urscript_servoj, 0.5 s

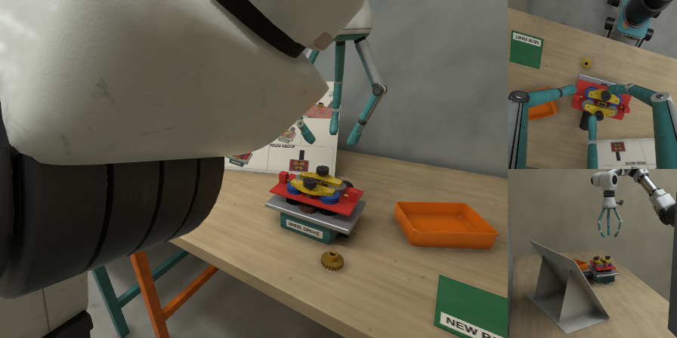R joints -12 138 26 114 -47 74 143, 426 -213 1059, -1 0 -100, 28 96 0, 59, tips 0 -36 200, 31 18 199, -31 18 199. Torso joints 270. Base. Camera -4 -348 1205, 74 52 -42, 55 -83 -5
servoj([-0.2077, 2.4103, 0.4611, 1.9843, -0.8282, 1.2945, 2.4877])
rq_move(169)
set_thumb([0.000, -0.036, 0.200])
set_index([0.031, 0.018, 0.199])
set_middle([-0.031, 0.018, 0.199])
set_torso([0.270])
set_base([0.000, 0.000, 0.0000])

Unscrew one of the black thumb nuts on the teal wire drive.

servoj([-0.3613, 2.4599, 0.5680, 1.9640, -0.8723, 1.2247, 2.6244])
rq_move(168)
set_index([0.031, 0.018, 0.200])
set_middle([-0.031, 0.018, 0.200])
